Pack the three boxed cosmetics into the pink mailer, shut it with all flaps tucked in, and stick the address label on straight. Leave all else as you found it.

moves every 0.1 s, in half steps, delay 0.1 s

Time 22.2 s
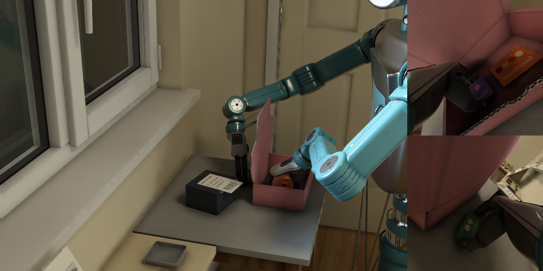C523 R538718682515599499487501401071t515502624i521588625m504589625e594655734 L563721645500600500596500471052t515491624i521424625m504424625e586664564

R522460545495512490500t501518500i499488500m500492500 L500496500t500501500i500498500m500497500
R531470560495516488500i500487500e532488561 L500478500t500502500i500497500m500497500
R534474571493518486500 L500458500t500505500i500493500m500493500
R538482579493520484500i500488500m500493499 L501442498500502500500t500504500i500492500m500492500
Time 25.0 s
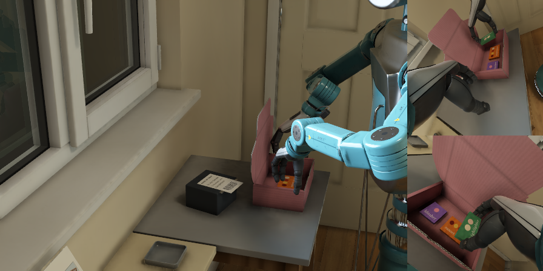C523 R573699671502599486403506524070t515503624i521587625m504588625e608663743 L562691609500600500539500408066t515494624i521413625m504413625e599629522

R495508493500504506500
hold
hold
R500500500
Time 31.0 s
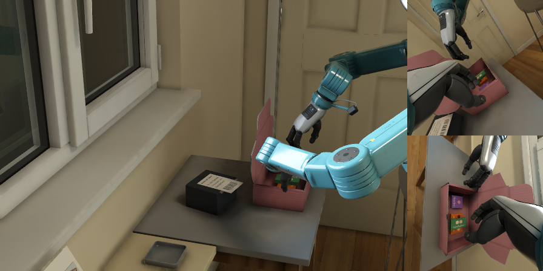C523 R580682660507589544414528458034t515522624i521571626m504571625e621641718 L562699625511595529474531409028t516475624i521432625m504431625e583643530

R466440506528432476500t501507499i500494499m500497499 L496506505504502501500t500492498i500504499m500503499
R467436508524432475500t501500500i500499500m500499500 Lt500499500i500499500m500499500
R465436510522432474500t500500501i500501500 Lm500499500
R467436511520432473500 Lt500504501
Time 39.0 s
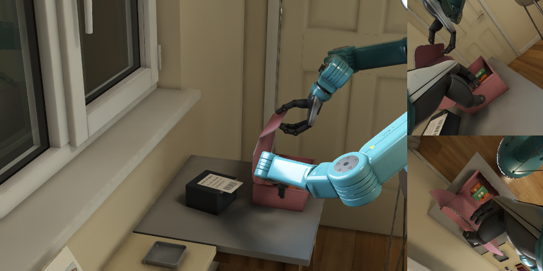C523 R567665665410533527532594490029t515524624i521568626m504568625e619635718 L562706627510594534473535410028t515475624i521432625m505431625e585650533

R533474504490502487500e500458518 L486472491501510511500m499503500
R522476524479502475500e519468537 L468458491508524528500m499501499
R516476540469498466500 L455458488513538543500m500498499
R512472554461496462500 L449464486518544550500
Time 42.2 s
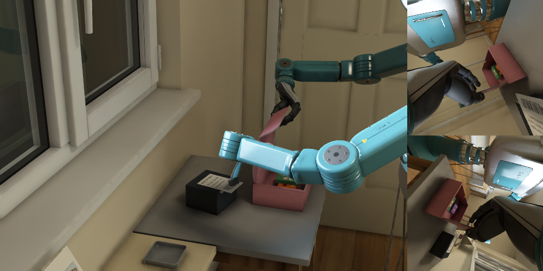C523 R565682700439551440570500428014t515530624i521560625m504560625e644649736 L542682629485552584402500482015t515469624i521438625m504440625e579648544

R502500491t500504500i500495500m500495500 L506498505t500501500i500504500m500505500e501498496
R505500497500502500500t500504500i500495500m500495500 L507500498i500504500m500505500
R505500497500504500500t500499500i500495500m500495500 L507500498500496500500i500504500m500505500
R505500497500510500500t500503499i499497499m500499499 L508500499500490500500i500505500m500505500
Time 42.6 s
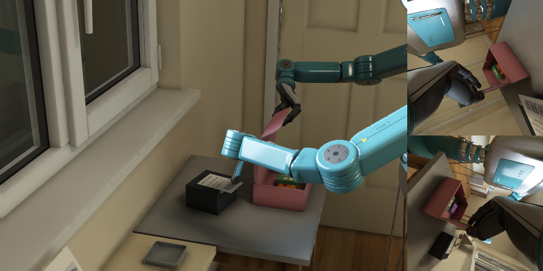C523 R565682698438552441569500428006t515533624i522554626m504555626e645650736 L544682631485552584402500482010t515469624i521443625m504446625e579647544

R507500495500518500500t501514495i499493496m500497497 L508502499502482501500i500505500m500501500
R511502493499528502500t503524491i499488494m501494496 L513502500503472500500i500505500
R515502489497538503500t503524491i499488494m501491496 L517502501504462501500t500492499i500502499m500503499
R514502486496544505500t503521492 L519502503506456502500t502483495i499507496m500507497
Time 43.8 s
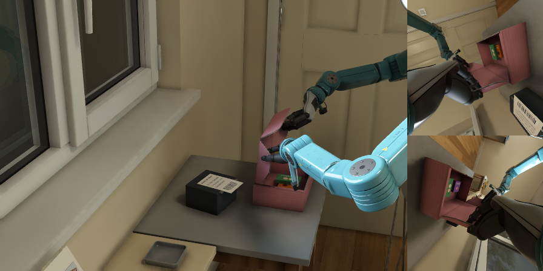C523 R569683693410544495505500400000t515537623i526547623m504554625e675649745 L550683633430544557437500423000t515464623i520452623m504448626e591647521

R502502494500518503500 L508500506503482503500e525542505
R504502493500518503500 L505500507503482503500
R502500488500518503500 L503500505502480501500
R500500487500518506500t504522491i494489494 L503500505502478504500
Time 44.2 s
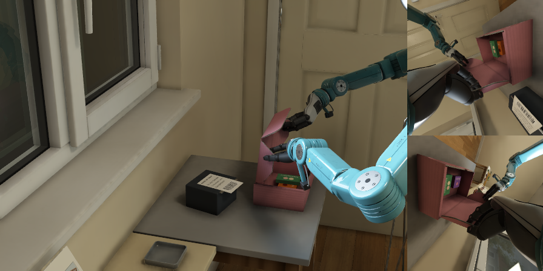C523 R570683691410543507493500400000t516537623i526547623m504553624e676649746 L552683634423542548447500415000t515464623i520452623m505448626e596657523

R499502486500522506500 L505500507502474504500
R499502486502528504500 L507500511502470504500
R499500486502534504500 L508502515502468504500
R497500485502540504500 L509502518502462504500
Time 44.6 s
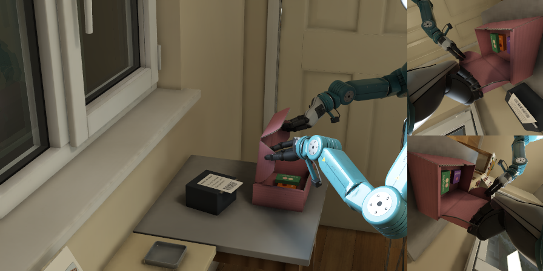C523 R570683689411540523475500403000t514537623i520549623m504552624e681666733 L553683635414540532465500406000t515464623i520452623m505449625e608672531

R496500483502546504500 L510502519500456506500
R494502482502548504500 L510502519500452506500
R497504482502548504500 L510504519500452503500
R506508484503540505500t506522491i500488494m501494497 L517510514500462506500e572534579
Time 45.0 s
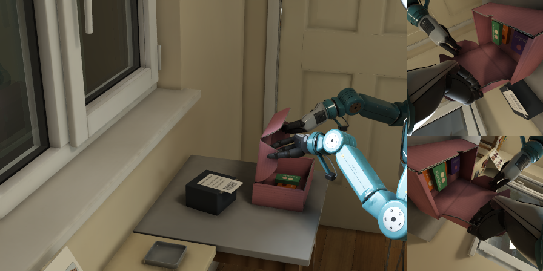C523 R569683686420537547449500414000t514537623i520549623m504552624e683681713 L554683638407537507492500400000t515464623i520452623m505449625e620683545

R516512485506528508500 L525514505498474512500e556516539
R527522486511516512500 L532522496499486517500e554510507
R534530487514506514500 L536530491499494520500e560506488
R535536490514498514500 L535536490497502519500
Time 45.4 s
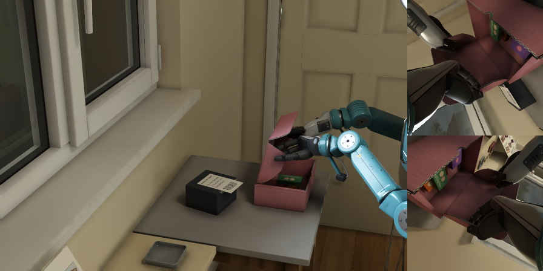C523 R575686683426527562435499424000t516537623i522549624m505552624e693688688 L560686637404527492509501400000t515464623i520452623m505450625e637689554

R531538492512490513500 L530538489497510519500
R529538496511480512500 L526540488499522517500
R527538499509470511500i497486493m499496499 L522538487500532516500
R520538501508466509500 L516536487500536513500t503478491i499511495m500508496
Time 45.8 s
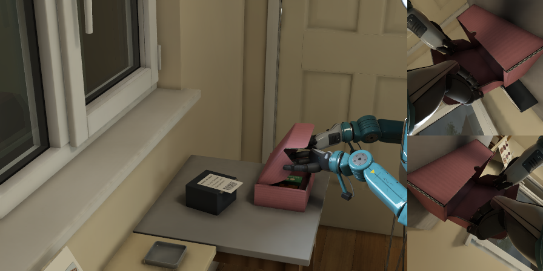C523 R580692682418515556444499417000t517537623i522549624m505550623e701685689 L565692635401515502498500400000t516464623i520452623m505451624e642688548

R517536501508468509500 L512536489501534511500
R512532502504474508500 L509530492502528510500
R509524502503480505500 L507522495502520507500i502512494m501507497
R503514503502488501500 L504514498500512503500
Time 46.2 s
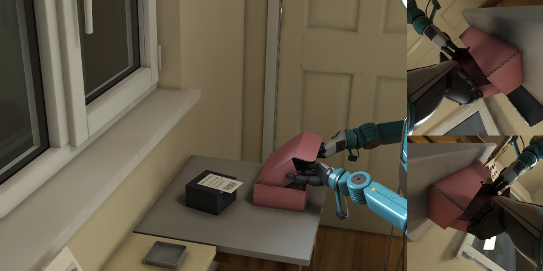C523 R583697681408506538462500407000t517537623i523549624m504550623e705681702 L568697634403506524476500403000t515464623i518452623m504452624e644685538

R502508501500494500500
R499504502 L500506500500502500500i496510495
hold
Ri496486492m501498499
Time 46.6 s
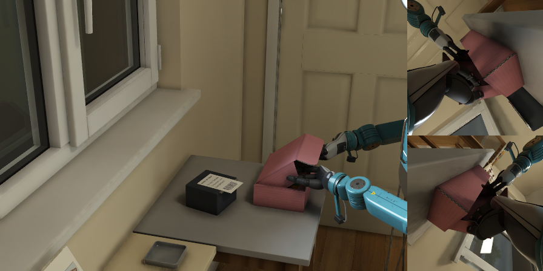C523 R583699681406505534466500406000t517537623i524549624m504550623e705680706 L568699634404505527473500404000t516465624i522452623m506452624e646685538

hold
hold
Rt503517494i499489495
R499500502t501506499i500496499m500499500 Li499511494m499506497
R500500503t500499500i501500500m499500500
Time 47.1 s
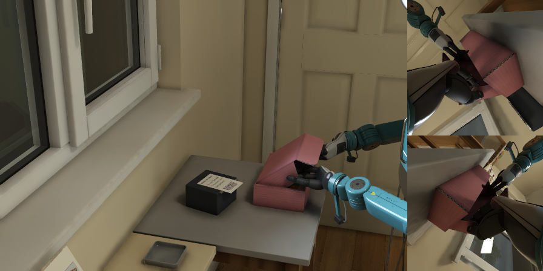C523 R583699681406505534466500406000t516537623i522550624m505551623e705680706 L568699634404505527473500404000t515465623i521452623m505452624e646685537

Rt500499500i500501500m500501500
R502500504t501498499i500502499m500502499
R505500504t501498500m500503500 Lt504477491m501505498
R515500497t500495500i500508500m500508500
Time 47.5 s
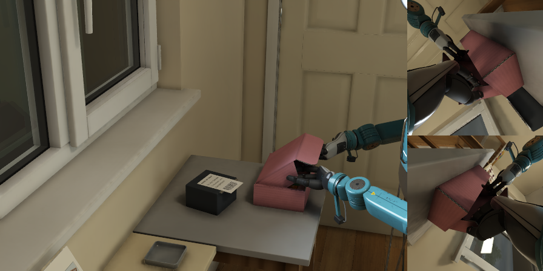C523 R584699682406506534466500406003t516535623i522552624m504553623e705679706 L568699634404505527473500404000t515465624i523453623m504452624e646685537

R528500492t499489501i501517501m500515501
R540500487t499484501i500521501m500516501
R549500486t499482500i499520501m500517501
R552500494t500481500i499518501m500519501
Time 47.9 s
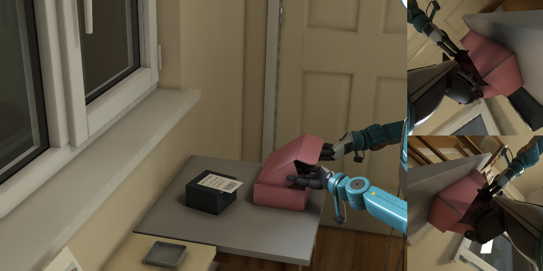C523 R590699680406506534466500406033t515522624i522571625m504569625e710678704 L568699634404505527473500404000t515465624i523452623m505452625e646685537

R552500510t500482500i499517501m500520501
R546500536t500482500i500517500m500519500
R536496557497502500500t500483499i500517499m500518499
R523488566491504498500t500486498i500512499m500516499
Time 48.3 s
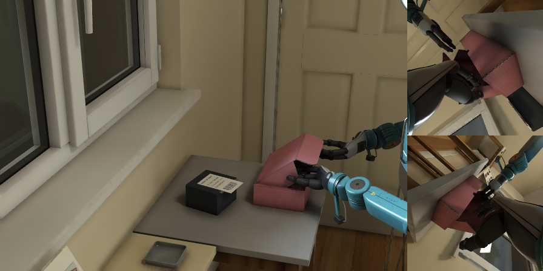C523 R601698686406506534466499406086t515496624i521597626m504596625e722671705 L568699634404505527472500404000t515465624i523452623m505452625e646685537

R508480565481508494500t500492499i500507499m500510500
R486472559464514490500i500504499
R467468551449518486500 Lt505477491i497512494m500506497
R456466536442518482500
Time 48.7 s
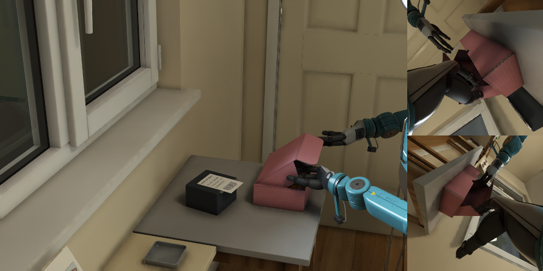C523 R600693699410522538457480412096t515488623i521605624m504606625e721667712 L568699634404505527473500404000t515465624i522452623m504452625e646685538

R453468521439516482500
R452470507440514481500
R453470497439512480500
R453464487437510475500
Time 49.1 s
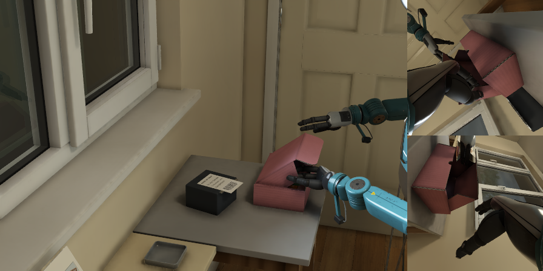C523 R591689701418547533445455429096t515488623i521605624m504606625e715669716 L568699634404505527473500404000t515464624i520452623m504452625e646685538

R453458478434508473500
R452450464434504470500
R451444453435502466500
R455442441441500458500
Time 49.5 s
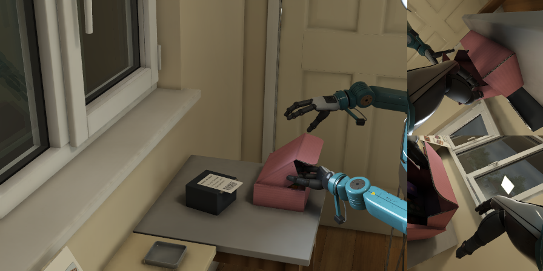C523 R580679693435576503428441462096t515488623i521605624m504606625e695674722 L568699634404505527473500404000t515464624i520452623m504452625e646685537

R462446431445498453500
R470466424453500450500
R475488421460502448500
R477508415466504447500
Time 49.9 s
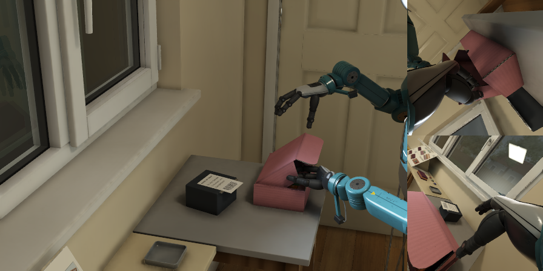C523 R575672676466590474410461481096t515488623i521606624m504606625e668677718 L568699634404505527473500404000t515464624i520452623m504452625e646685538

R478520411470504449500
R484524408477504449500 Lt505478491m501505497
R489526407483504452500
R501524403491504455500e429490445
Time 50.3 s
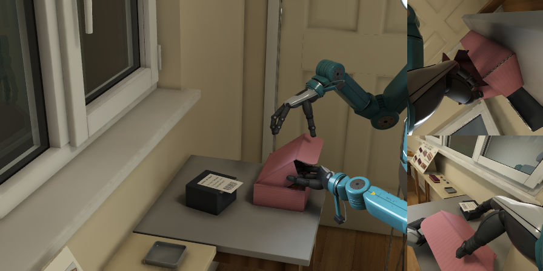C523 R573676658496591459401490488096t515488623i521606624m504606625e653678709 L568699634404505527473500404000t515464624i520452623m504452624e646685538

R511524407497502458500e436478470
R516522432500502472500e457478495
R518522460500502484500e482486509
R513516482501502493500e494492513
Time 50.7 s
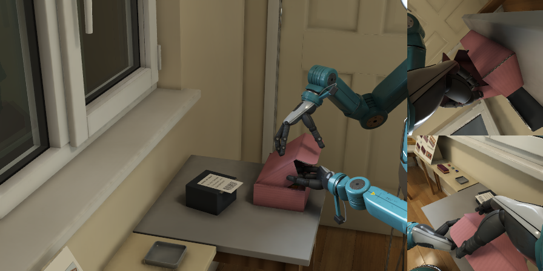C523 R577681641519589457402516490096t515488623i521606624m504606625e640674703 L568699634404505527473500404000t515464624i520452623m505452624e646685537

R506508492e497492513
hold
hold
hold
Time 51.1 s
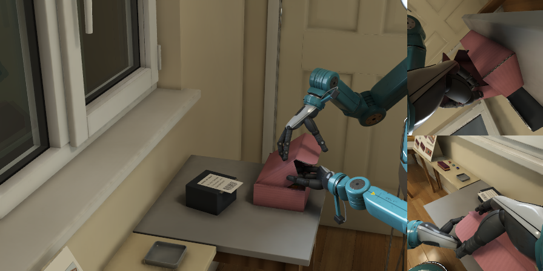C523 R577682640520588458402517490096t515488623i521606624m504606625e640673704 L568699634404505527473500404000t515464624i519452623m505452624e646685537

hold
Li500513493m500504498
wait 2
L500500500t505481493i501512494
R500500503 L498500499t502492498i501505498m500502500
L498500496t500501500i499500500m500499500
R502502501 Li498499500
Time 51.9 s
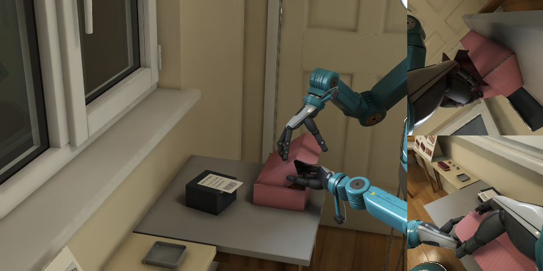C523 R578682640520588458402517490096t515488623i521606624m504606625e640673704 L568699634404505527473500404000t515465624i521452623m504451625e646685537

L498500496t500501500i500498500m500498500
L501500496t500502500i499498500m500498500
L515500492t500504500i499495500m500495500
R501500498500500503500 L530500489t501509500i500485501m500485500
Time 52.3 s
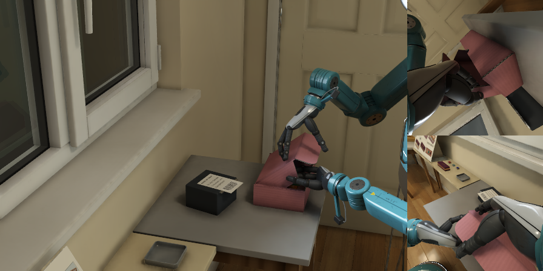C523 R578683640520588458402517490096t515488623i521606624m504607625e640673704 L568699633404505527473500404004t514467624i518449624m504448625e647684536

R503502500 L543500487t501514500i501480501m500484500
L547500482t500517500i502479501m500483500
L545498472t500518500i502481501m500480500
L535498459t500518501i502482501m500481501
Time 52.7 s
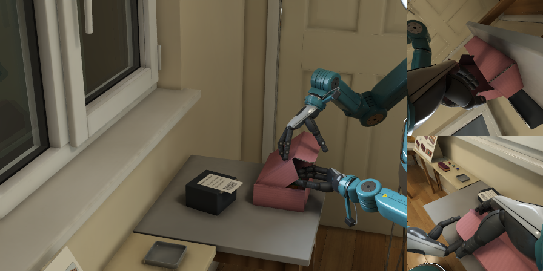C523 R578683640518589458402516490096t515488623i521606624m504607625e641673705 L577699629404506528472500404041t515484624i519426625m504429625e659682535

R501502498m500499500 L514498444t500518500i501482500m500480500
L493496434501498498500t501514500i501483500m500481500
R501502498502500501500 L473492436504494495500t500514498i500485499m500483499
L460490445511490491500t500509499m500490500
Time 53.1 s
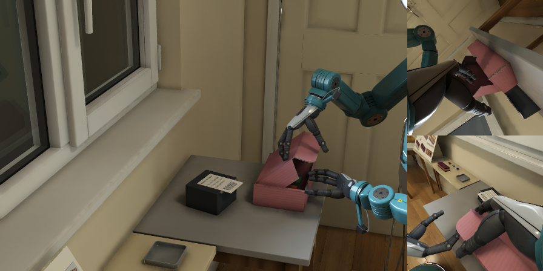C523 R578683640518589458402515490096t515488623i521606624m504607625e641674705 L579698617404506527473501404087t515505624i521403626m504403626e666678529

R503504500502500501500m499498501 L440494462519484484500t500504499i500496499
R503504500502500504500 L421498482526478475500
R504508498504500508500 L407504502530474468500i500499500
R504510498504500511500m500497501 L404510518531474461500
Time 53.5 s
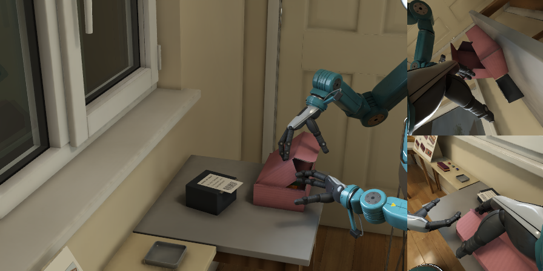C523 R578683640515590459401512491096t515488623i521606624m504608625e642674705 L565697610403517516487519403096t515511623i521396624m504396625e658681531

R506510500506498515500 L405508529530476455500t501500500
R506510500506498518500 L405504535530476452500
R505512497506500518500m500497500 L414496543528480445500t499500500
R505512497506500518500 L428484554525486440500t499500500
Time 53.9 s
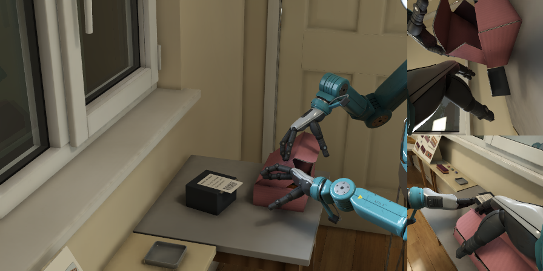C523 R579685640504593463400501490096t515488623i521606624m504607626e647676706 L545700616411546506514540410096t516510623i521396625m504396625e633683536

R504512498506500518500 L451472564522496437500
R504512498506500518500 L475464573517506436500
R506512500506500515500m499498501 L496468576510518435500
R503510500505500512500 L509482573503526437500
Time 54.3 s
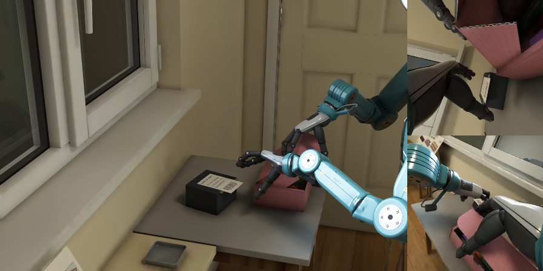C523 R579687639491594466401487490096t515488623i521606624m504606625e652678707 L537695630440579514535541416096t515510623i521396625m504396625e605674541

R503508500504500508500m499498501 L514500561498528438500
R500506500502500507500 L512514547493528437500
Rm500499500 L505526528491524440500
R500504500 L498532512488518446500
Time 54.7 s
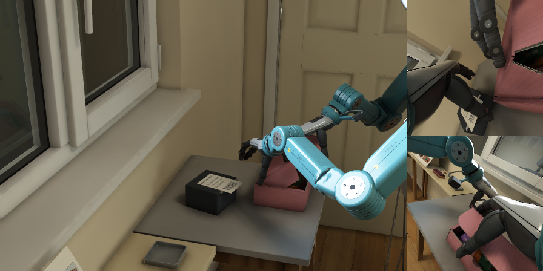C523 R579688640485594469402481490096t515488623i521606624m504606626e654679707 L541697641478596519533526409096t515510623i521396625m504396625e591665547

Ri499499500 L497532500489514451500
L503530497492510457500
L508534499494508464500
L513538503495506469500
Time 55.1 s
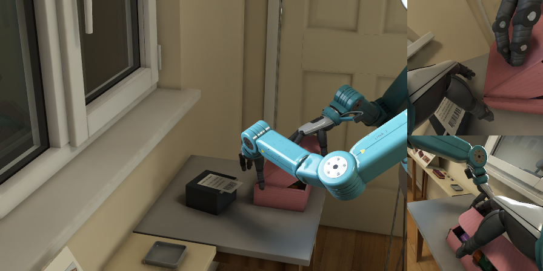C523 R579689640485594469402481490096t515488623i521606624m504606625e654679707 L542703642515598512529507405096t515510623i521396625m504396625e584659557

Ri500498500 L515534507496504481500
Ri500497501 L512528508498502490500
Ri500495501 L509518505
Ri500493502 L503508503
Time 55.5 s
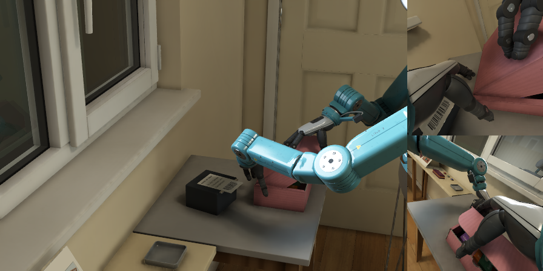C523 R579689640485594469402481490096t515488623i521606624m504606625e654679707 L546711643531595508526500404096t515510623i521396625m504396625e584659564

Ri500492502
Ri500492502
Ri499492502m500501500 L500500500
Ri499492502
